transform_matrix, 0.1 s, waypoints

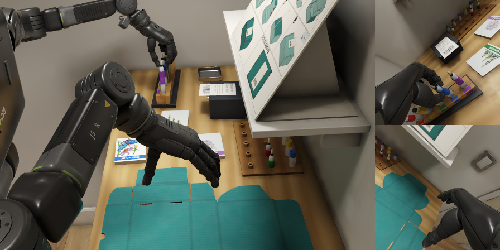R 407 -199 262, 0 0 -100, 100 0 0, 96, tips 15 -12 123, 21 106 124, 4 106 125, -13 107 122, -28 104 102. L 405 569 126, 1 0 -100, -97 24 -1, 13, tips 15 -32 125, 24 -60 126, 6 -60 125, -10 -40 66, -21 -39 59. Base. Camera 384 -882 807, 5 84 -54, 99 -9 -5
right matrix: 0.001 1.000 0.004 0.407 1.000 -0.001 0.001 -0.199 0.001 0.004 -1.000 0.262; gripper: 0.096; thumb: 0.015 -0.012 0.123; index: 0.021 0.106 0.124; middle: 0.004 0.106 0.125; ring: -0.013 0.107 0.122; little: -0.028 0.104 0.102
left matrix: -0.243 -0.970 0.010 0.405 -0.970 0.243 -0.001 0.569 -0.001 -0.010 -1.000 0.126; gripper: 0.013; thumb: 0.015 -0.032 0.125; index: 0.024 -0.060 0.126; middle: 0.006 -0.060 0.125; ring: -0.010 -0.040 0.066; little: -0.021 -0.039 0.059
base: 0.000 0.000 0.000

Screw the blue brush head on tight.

right matrix: -0.001 1.000 -0.002 0.407 1.000 0.001 0.001 -0.199 0.001 -0.002 -1.000 0.262
left matrix: -0.230 -0.973 0.006 0.405 -0.973 0.230 0.000 0.570 -0.001 -0.006 -1.000 0.125; gripper: 0.000; thumb: 0.017 -0.049 0.119; index: 0.022 -0.050 0.122; middle: 0.006 -0.052 0.122; ring: -0.010 -0.040 0.063; little: -0.020 -0.039 0.056
